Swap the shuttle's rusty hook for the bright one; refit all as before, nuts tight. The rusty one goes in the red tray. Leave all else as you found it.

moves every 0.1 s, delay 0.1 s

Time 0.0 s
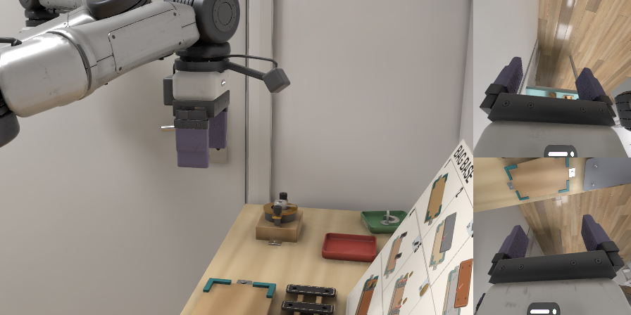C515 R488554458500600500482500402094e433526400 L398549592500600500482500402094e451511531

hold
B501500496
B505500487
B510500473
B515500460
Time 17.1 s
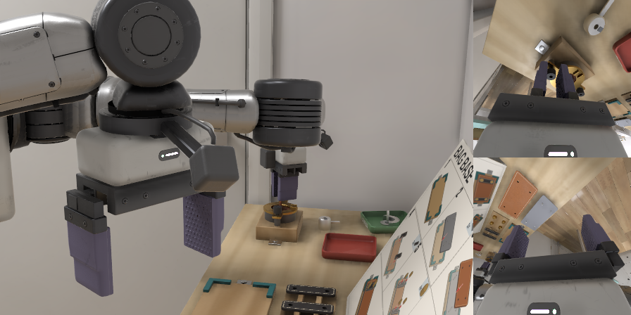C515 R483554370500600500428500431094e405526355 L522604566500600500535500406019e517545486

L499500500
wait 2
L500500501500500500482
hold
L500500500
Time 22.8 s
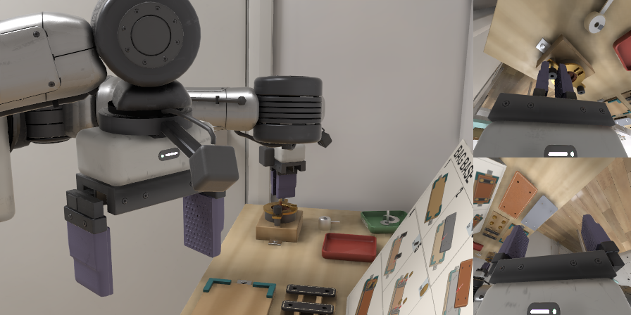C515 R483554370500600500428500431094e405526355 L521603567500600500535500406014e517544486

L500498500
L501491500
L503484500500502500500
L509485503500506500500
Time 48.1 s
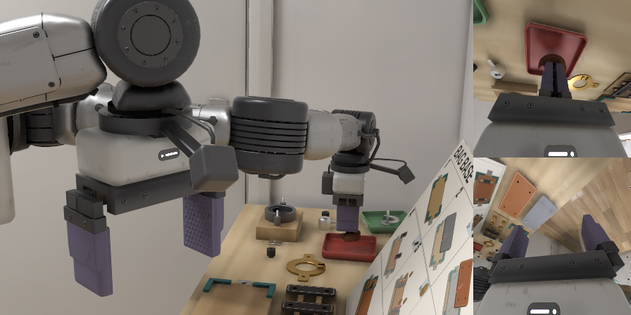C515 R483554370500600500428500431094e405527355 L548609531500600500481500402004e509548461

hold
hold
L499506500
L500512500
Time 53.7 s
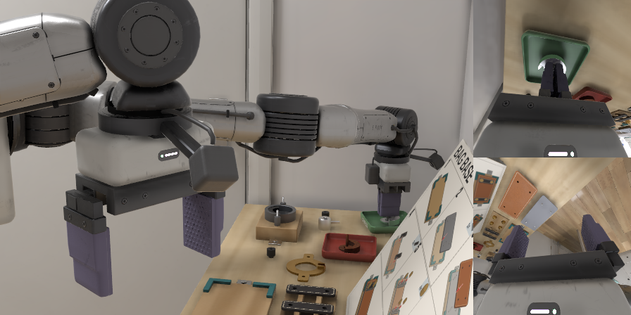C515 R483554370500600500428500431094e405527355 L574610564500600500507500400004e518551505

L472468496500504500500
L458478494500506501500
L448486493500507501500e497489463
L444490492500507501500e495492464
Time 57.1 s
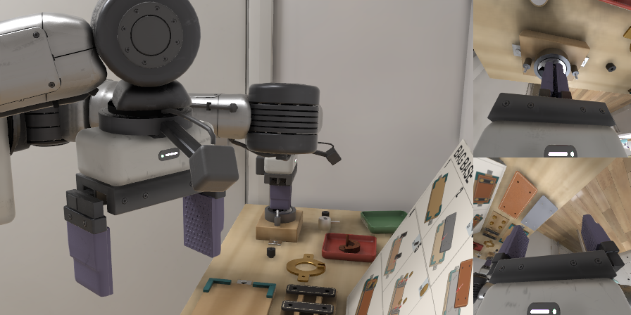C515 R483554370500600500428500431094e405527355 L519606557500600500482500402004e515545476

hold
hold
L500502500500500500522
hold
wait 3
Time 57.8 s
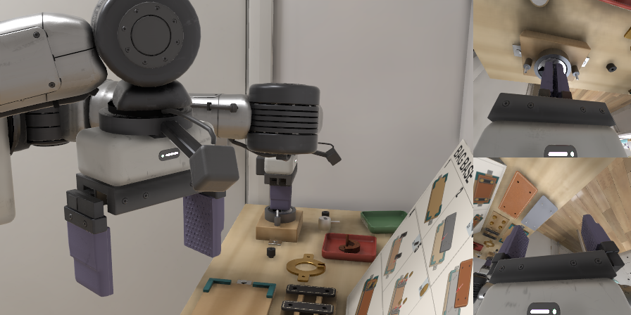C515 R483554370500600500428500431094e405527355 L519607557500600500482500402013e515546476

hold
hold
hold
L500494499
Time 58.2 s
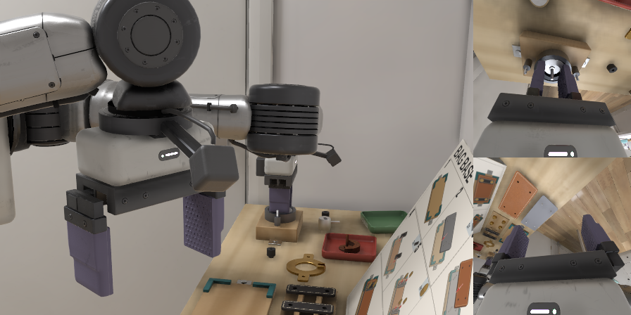C515 R483554370500600500428500431094e405527355 L519607557500600500482500402026e515546476

L500483498
L503477492
L506477482
L510485468
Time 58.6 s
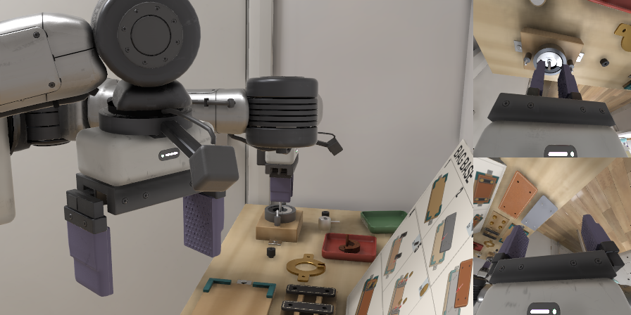C515 R483554370500600500428500431094e405527355 L521599553500600500482500402026e514541472

L514497456
L517506449
L517510447
L517511447
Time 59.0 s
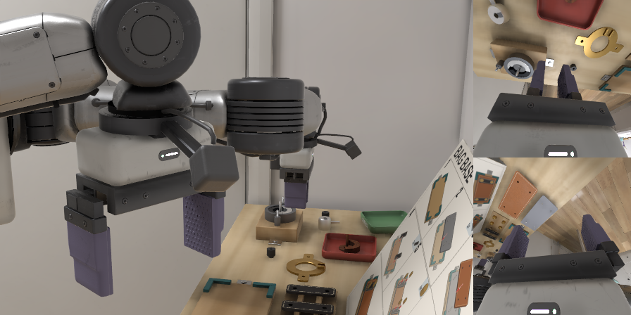C515 R483554370500600500428500431094e405527355 L527600533500600500482500402026e506541455

L517511447
L515516453
L511526465
L507529479
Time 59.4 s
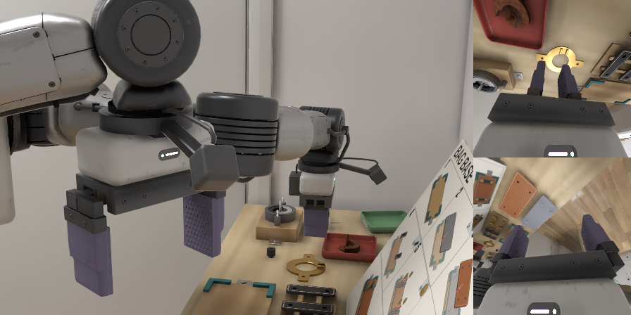C515 R483554370500600500428500431094e405527355 L534607513500600500482500402026e497545442

L503524491
L501514498
L501506500
hold
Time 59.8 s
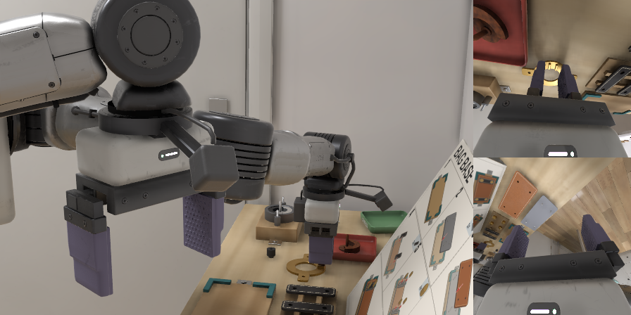C515 R483554370500600500428500431094e405527355 L535614511500600500482500402026e497549441

L500500500
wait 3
L500503500
L499507499
L499509499
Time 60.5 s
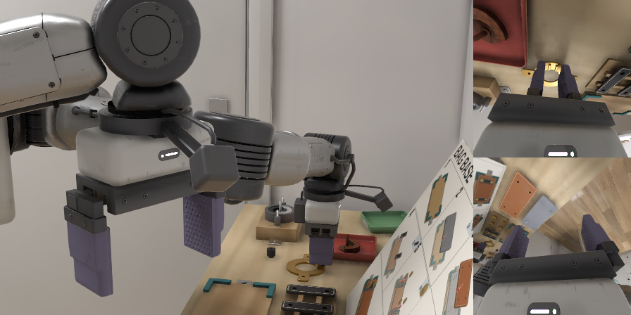C515 R483554370500600500428500431094e405527355 L535615511500600500482500402026e497550441

L500507499
L500504500
hold
hold
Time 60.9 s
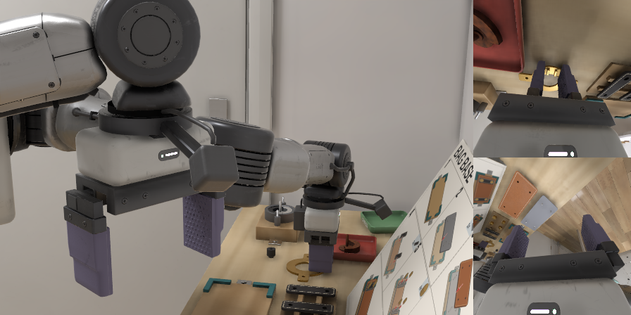C515 R483554370500600500428500431094e405527355 L534617511500600500482500402026e496551441

hold
L500500500500500500474
hold
hold
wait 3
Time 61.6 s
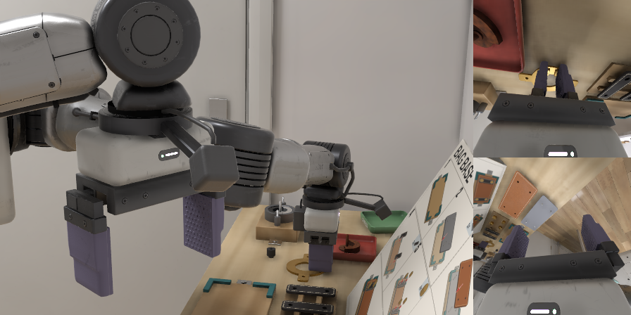C515 R483554370500600500428500431094e405527355 L534617511500600500482500402016e496551441

hold
hold
L500495501
L500486502
L499475509
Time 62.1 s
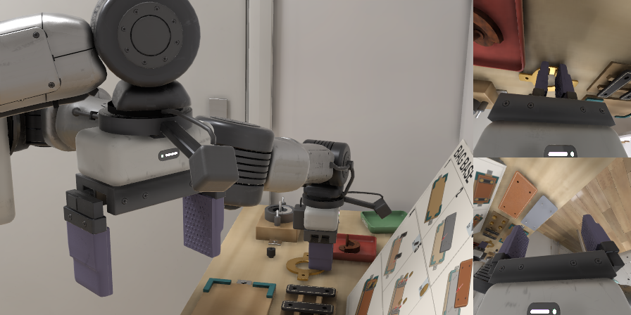C515 R483554370500600500428500431094e405527355 L534615511500600500482500402016e497550441

L497467521
L494467535
L491473546
L490478552
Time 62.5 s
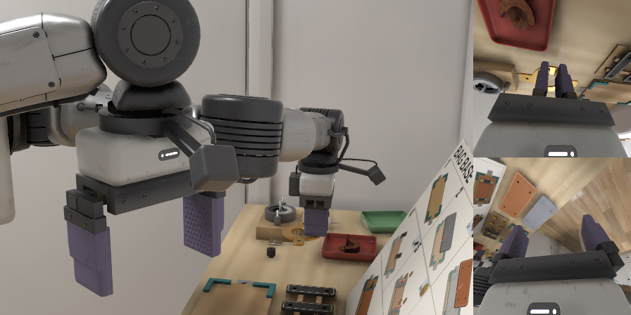C515 R483554370500600500428500431094e405527355 L532602524500600500482500402016e503543449

L490480553
L491481552
L491483550
L492493543
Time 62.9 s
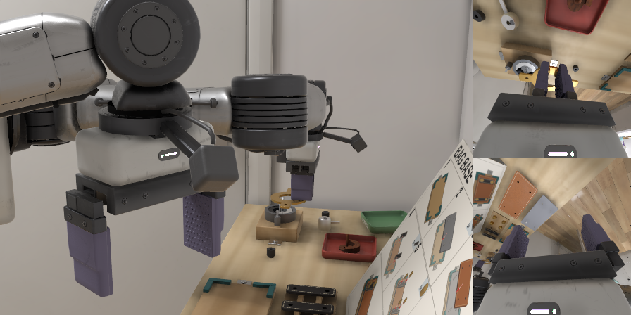C515 R483554370500600500428500431094e405527355 L528594546500600500481500402016e512539467

L495509531
L497518517
L498516507
L500512501
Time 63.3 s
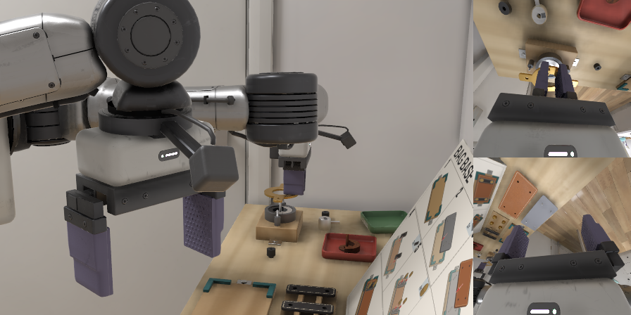C515 R483554370500600500428500431094e405527355 L526599555500600500482500402016e515542475

L501509500
L500506500
hold
hold
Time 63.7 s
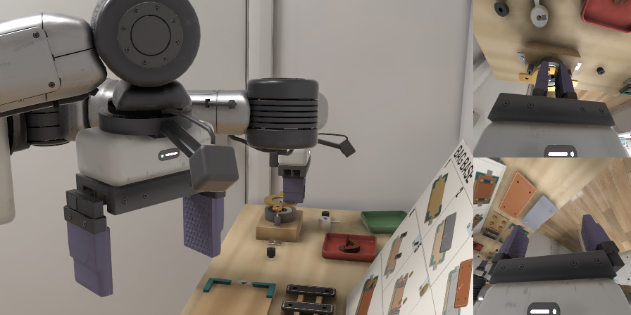C515 R483554370500600500428500431094e405527355 L526602555500600500482500402016e515543475

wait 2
L500500499
L500501499
L500503499
L500504500
L500505500
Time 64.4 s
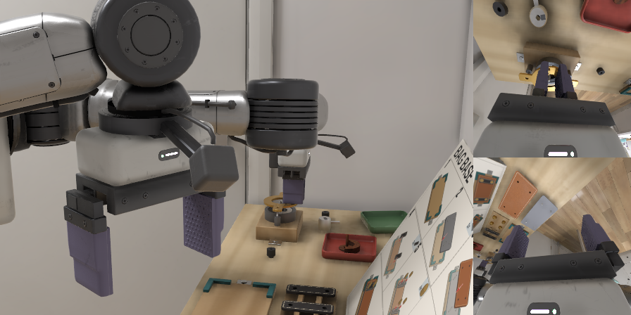C515 R483554370500600500428500431094e405527355 L526603555500600500482500402016e515544475

L500505500
L500504500
L500504500
L500504500
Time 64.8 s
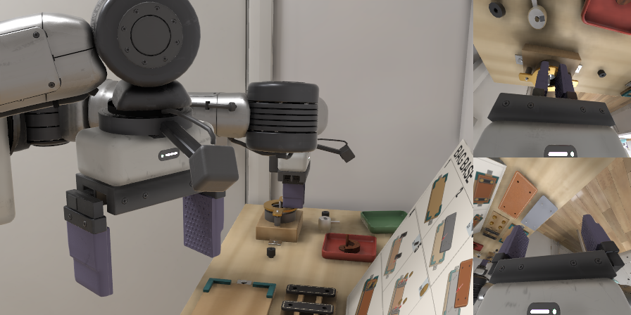C515 R483554370500600500428500431094e405527355 L526605555500600500482500402016e515545475

L500503500
hold
hold
L500501500500500500510
hold
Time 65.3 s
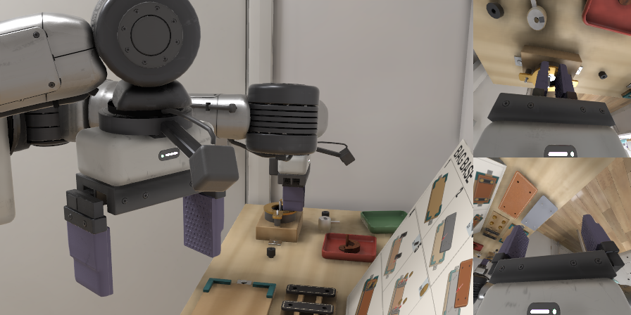C515 R483554370500600500428500431094e405527355 L526606555500600500482500402016e515545475

hold
hold
L500499500
L500491499
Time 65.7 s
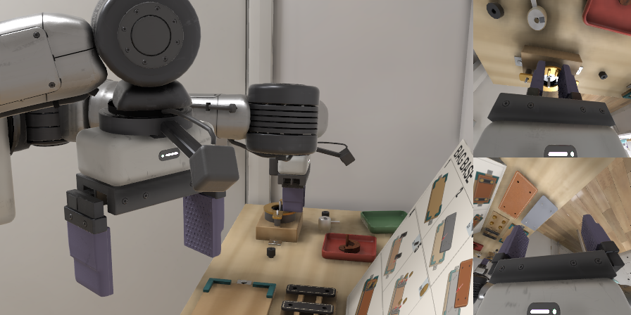C515 R483554370500600500428500431094e405527355 L526606555500600500482500402026e515545475

L498482496
L495478487
L491482476
L486493464
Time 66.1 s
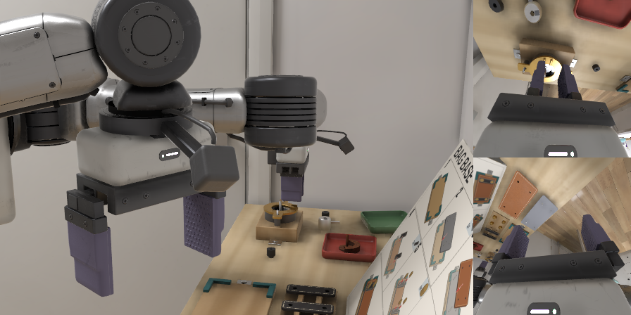C515 R483554370500600500428500431094e405527355 L524598550500600500482500402026e513541469

L482504456
L481510453
L482514454
L486522464
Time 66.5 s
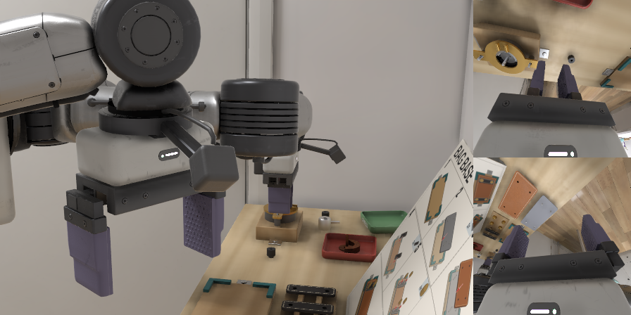C515 R483554370500600500428500431094e405527355 L516601531500600500481500402026e504541451

L490528476
L495526488
L499518496
L500509500
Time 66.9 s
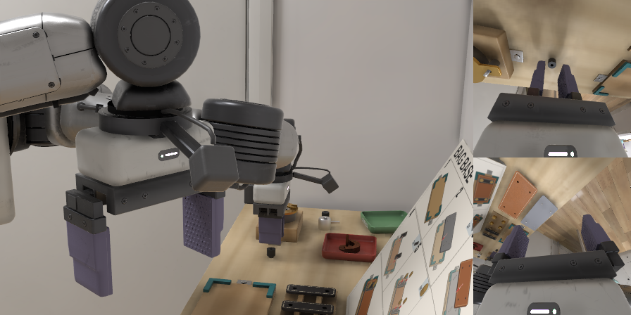C515 R483554370500600500428500431094e405527355 L514612524500600500481500402026e500547445

hold
hold
L500500500
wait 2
L500505500
L500511500
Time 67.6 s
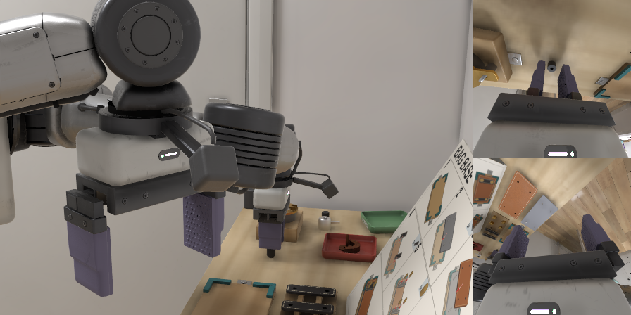C515 R483554370500600500428500431094e405527355 L514613524500600500482500402026e500548446

L500512500
L500510500500501499500
hold
L500502500500500500500
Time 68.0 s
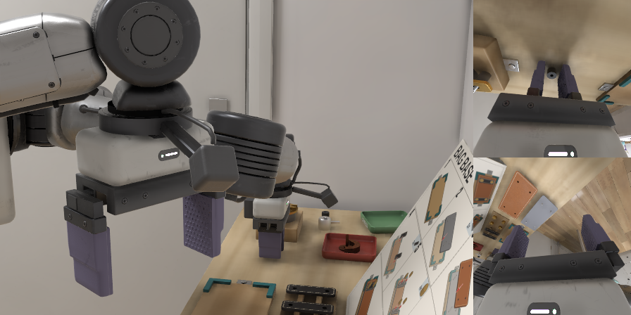C515 R483554370500600500428500431094e405527355 L514617524500600500481500402026e500551446

hold
hold
L500500500500500500474
hold
hold
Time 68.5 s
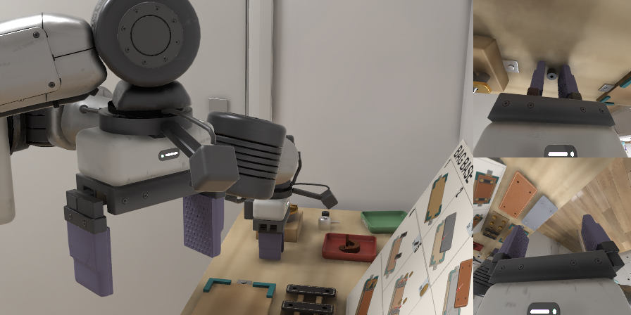C515 R483554370500600500428500431094e405527355 L514617524500600500481500402022e500551446

hold
hold
hold
L500498500
L500492501
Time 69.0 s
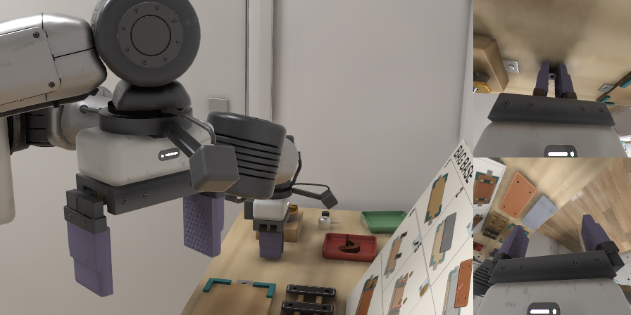C515 R483554370500600500428500431094e405527355 L514617524500600500481500402015e500551446

L500484503500498500500
L502477509500493500500
L503472516500488500500
L504474521500485500500
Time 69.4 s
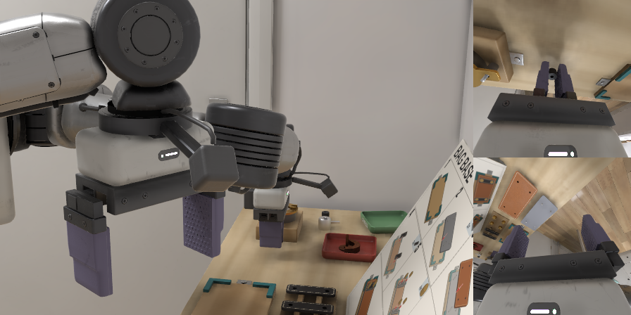C515 R483554370500600500428500431094e405527355 L514610526500600500488500401015e502545449

L504478524500484500500
L504481525500483500500
L504482525500482500500
L505484524500482500500
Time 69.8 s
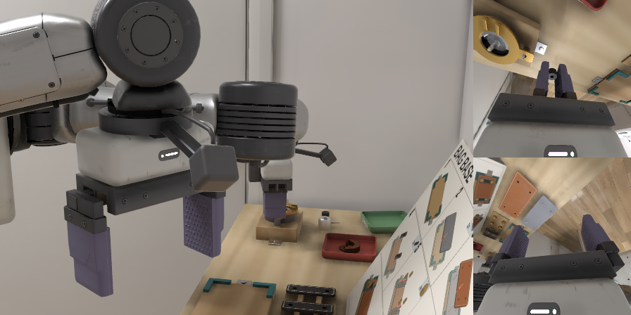C515 R483554370500600500428500431094e405527355 L516600537500600500512500401015e507540458

L504487523500484500500
L503498517500488500500
L502508512500491500500
L501512506
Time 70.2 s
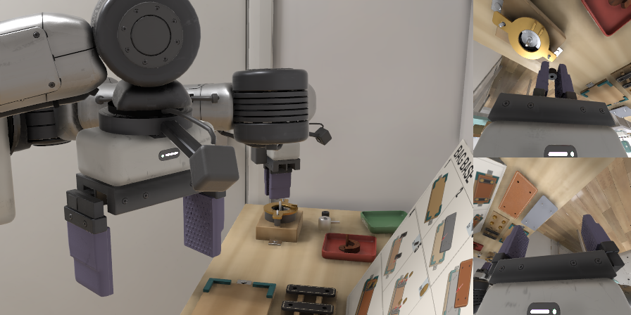C515 R483554370500600500428500431094e405527355 L517597545500600500533500406015e511540465

L500510502
L500508500
L500506499
L500503500
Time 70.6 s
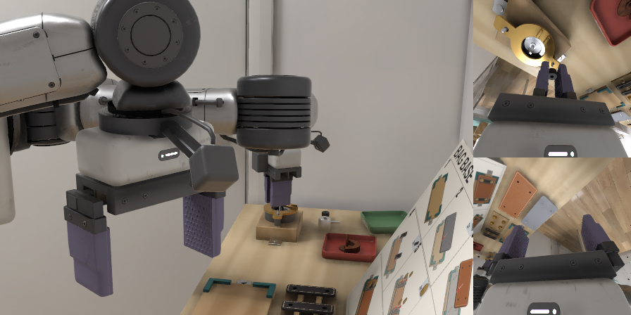C515 R483554370500600500428500431094e405527355 L517601546500600500535500406015e511541466

L500501500
hold
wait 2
L500501500
L500502500
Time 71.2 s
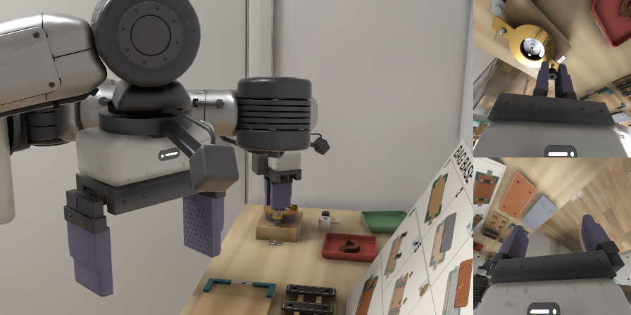C515 R483554370500600500428500431094e405527355 L517602546500600500535500406015e511542466

L500503500
L500504500
L500504500
L500504500
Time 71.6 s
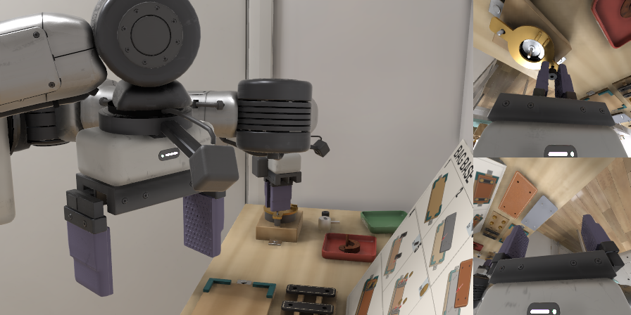C515 R483554370500600500428500431094e405527355 L517603546500600500535500406015e511542466

L500505500
hold
L500502499
hold
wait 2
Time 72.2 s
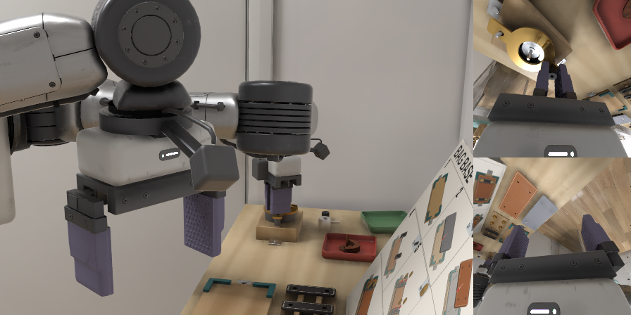C515 R483554370500600500428500431094e405527355 L518604546500600500535500406015e511543466

hold
L500500500
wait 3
L500500499500500500510
L500500500500500500504
hold
hold
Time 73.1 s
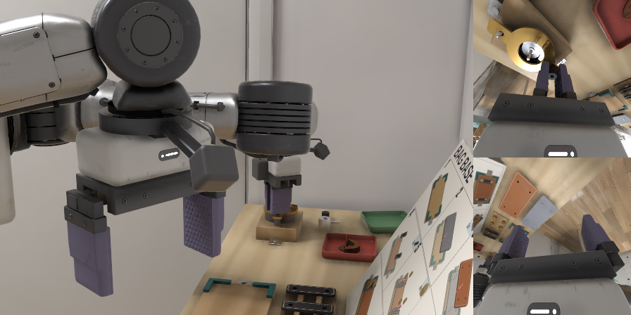C515 R483554370500600500428500431094e405527355 L517604546500600500535500406015e512543466

hold
hold
L500500499
L501500497
L504500497
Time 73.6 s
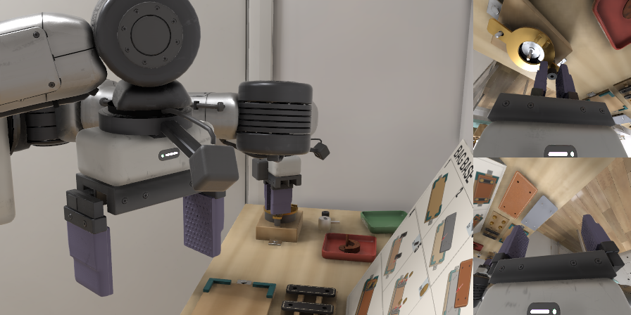C515 R483554370500600500428500431094e405527355 L518604546500600500535500406019e511543466

L511500501
L514500504
L509500506
L499500505
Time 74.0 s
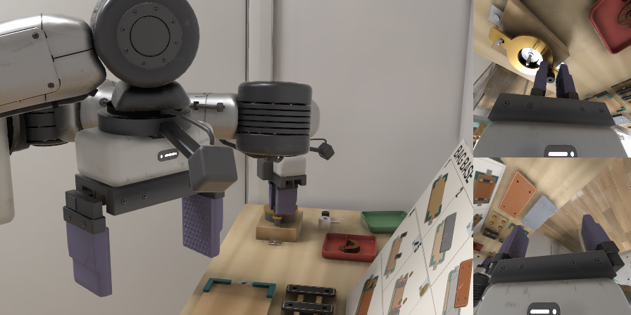C515 R483554370500600500428500431094e405527355 L521604547500600500535500406019e512543468

L489500501
L484500496
L481500494
L484500494
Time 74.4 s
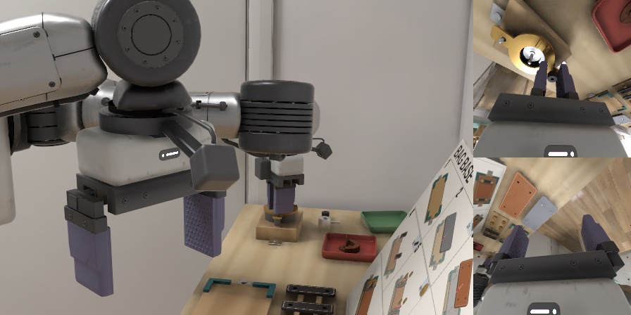C515 R483554370500600500428500431094e405527355 L517604546500600500535500406019e512543466

L492500493
L501500495
L510500499
L517500503
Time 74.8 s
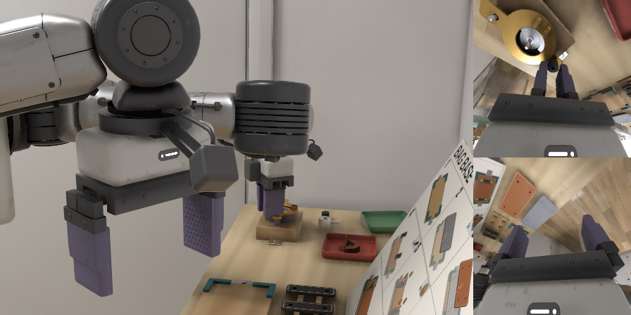C515 R483554370500600500428500431094e405527355 L514604545500600500535500406019e511543464

L520500505
L517500505
L509500506500500499500
L500500505
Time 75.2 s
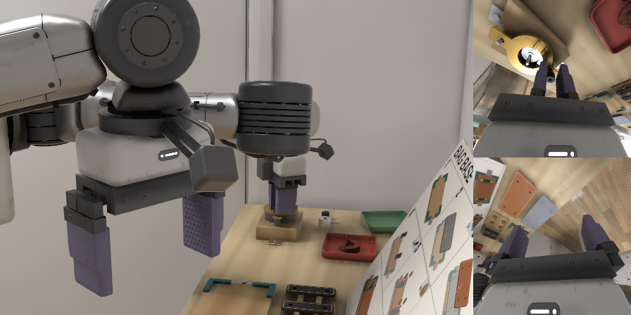C515 R483554370500600500428500431094e405527355 L521604547500600500535500406019e512543467

L490500501
L484500496
L481500494
L484500494
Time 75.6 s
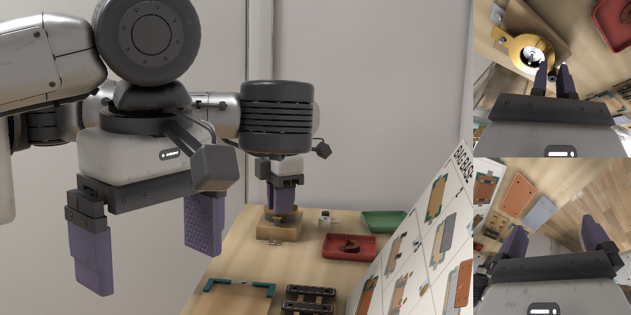C515 R483554370500600500428500431094e405527355 L517604546501600500535500406019e511543466

L492500493
L501500495
L511500499
L517500504
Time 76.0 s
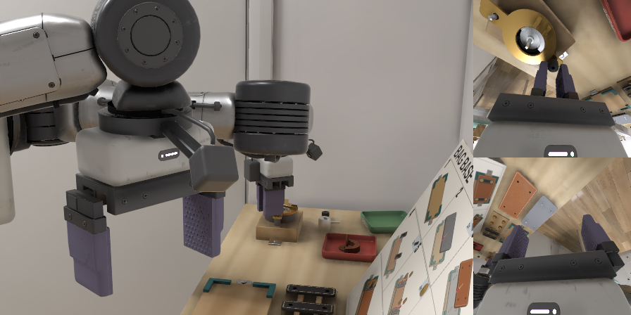C515 R483554370500600500428500431094e405527355 L514604545500600500535500406019e511543464

L520500505
L518500504
hold
hold
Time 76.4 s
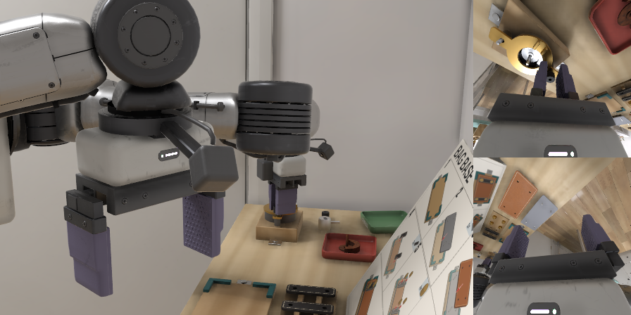C515 R483555370500600500428500431094e405527355 L521604547500600501535501406019e512543467

L502500498
hold
L502500499
L500500503
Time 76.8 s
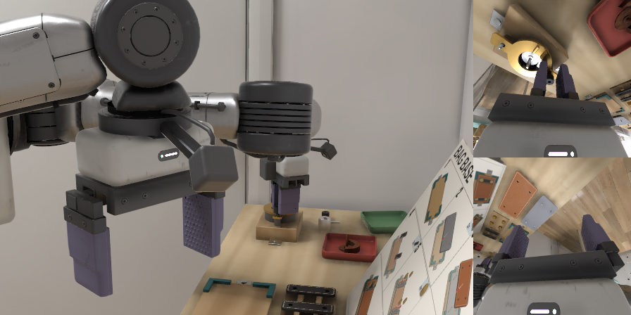C515 R483555370500600500428500431094e405527355 L521604547500600501535501406019e512543467

L497500504
L490500500
L484500496
L480500494
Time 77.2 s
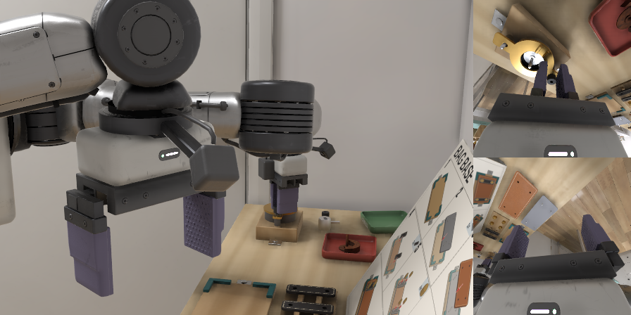C515 R483554370500600500428500431094e405527355 L519604547501600500535500406019e512543467

L484500494
L492500494
L502500495
L511500499
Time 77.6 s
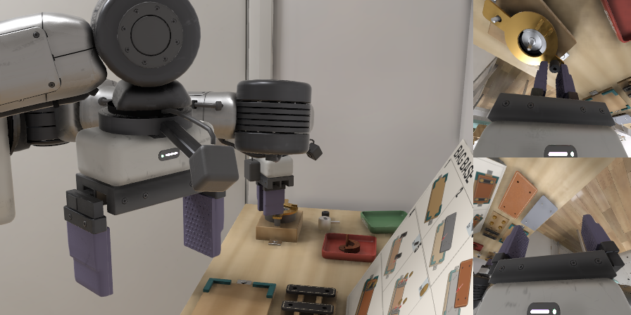C515 R483554370500600500428500431094e405527355 L514604545500600500535500406019e511542464

L516500503
L519500505
L517500505
L510500506
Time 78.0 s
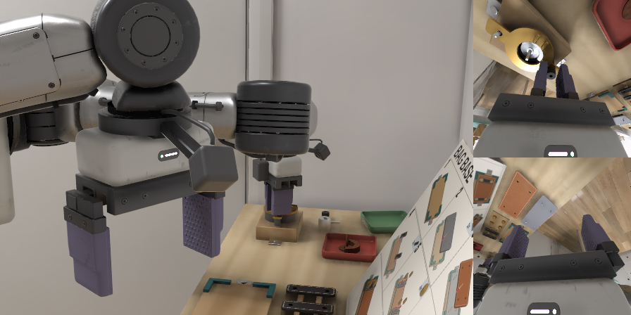C515 R483555370500600500428500431094e405527355 L520605546500600500535500406019e512543467

L500499505
L490499501
L484500496
L481500494
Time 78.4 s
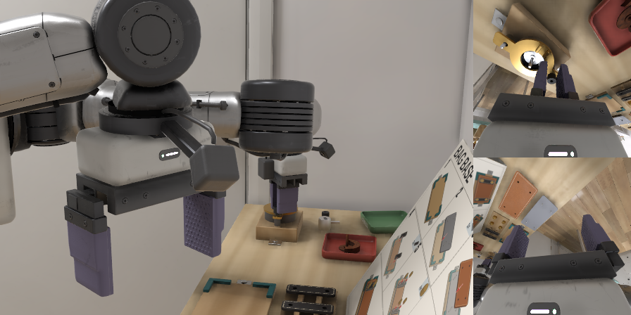C515 R483554370500600500428500431094e405527355 L519604547500600500535500406019e512543467

L483500494
L491501494
L501501495
L511500499
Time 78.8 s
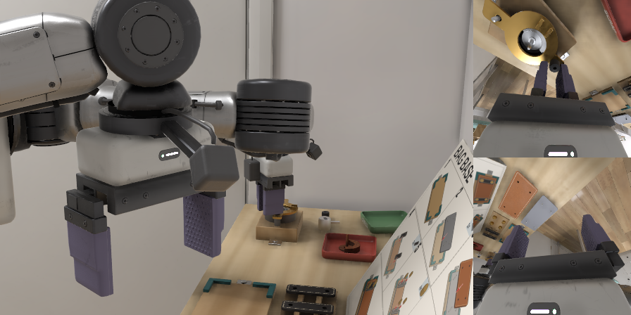C515 R483554370500600500428500431094e405527355 L514605545500600500535500406019e511542464

L517499503
L521499505
L519500506
L511500507
